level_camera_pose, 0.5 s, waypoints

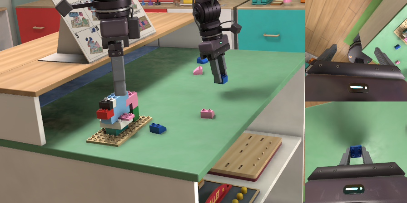R 174 462 1501, 15 98 -8, -55 2 -84, 31. L -84 272 917, 0 100 0, -8 0 100, 110. Base. Camera 519, -3 33 94, 100 8 0
R543616625515598492445502416031 L479568479500600500492500600110 B500500500

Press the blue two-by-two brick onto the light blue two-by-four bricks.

R516606602505600493411501455000
